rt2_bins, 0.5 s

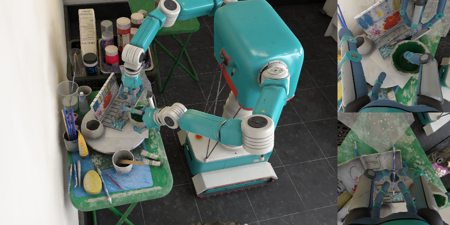R 575 45 89, 6 3 -100, -8 100 3, 29, tips 0 -20 123, 22 0 123, 0 22 123, -22 0 123. L 570 202 118, 48 -58 -65, -49 -80 35, 59, tips 0 37 123, 94 0 110, 0 -35 123, -95 0 109. Camera 725 1055 1123, -20 -64 -74, -97 24 7

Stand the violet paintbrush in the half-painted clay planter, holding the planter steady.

0 129 130 118 128 128 127 203 128 128 128 127 128 128 128 127 128 129 128 128 130 127 116 128 128 128 168 128 124 129 129 128 127 128 132 129 128 128 128
